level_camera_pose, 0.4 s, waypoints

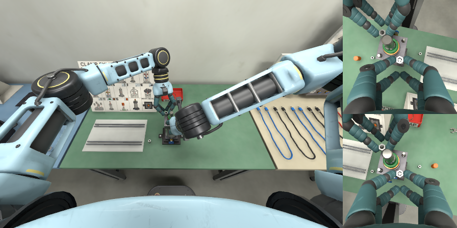R 28 429 244, -9 89 44, 98 0 21, 12, tips 18 -14 131, 19 14 130, -19 8 128, -19 -8 128. L -27 431 328, 9 89 -45, -98 0 -21, 13, tips 19 14 131, 19 -15 131, -19 -8 129, -19 8 129. Base. Head 0 54. Camera 620, 0 81 58, 100 0 0
R507607311491589544598500521012t500500500i500500500m500500500r500500500 L493608332509589455402500479013t500500500i500500500m500500500r500500500 B500500500 E500500

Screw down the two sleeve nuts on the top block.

R507607311490589544598500521023t500495500i500505500m500511503r500489503 L493608332509589456402500479023t500506500i500496501m500488502r500511502
